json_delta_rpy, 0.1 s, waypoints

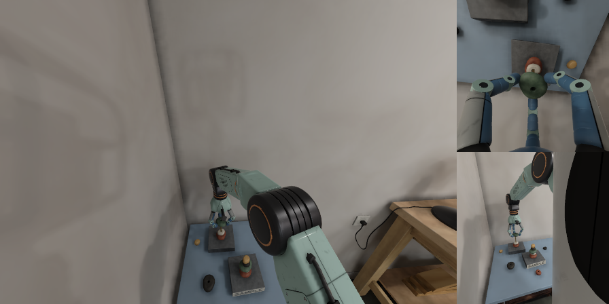R 563 244 931, -2 0 -100, 33 95 0, 45, tips 0 -31 146, 27 14 146, -26 15 146. Base. Camera 66 210 1535, 90 0 -44, 0 -100 0

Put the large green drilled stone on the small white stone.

{"arm": {"position": {"x": -0.5, "y": 0.4, "z": -0.8}, "rotation": {"roll": 0.0, "pitch": -0.1, "yaw": 0.0}, "grip": 0.22, "thumb": {"thumb_x": 1.0, "thumb_y": 11.6, "thumb_z": -3.3}, "index": {"index_x": -12.0, "index_y": -12.1, "index_z": -6.0}, "middle": {"middle_x": 5.4, "middle_y": -4.5, "middle_z": -2.0}}, "base": {"forward": -0.3, "left": -0.2, "turn_left": 0.0}}
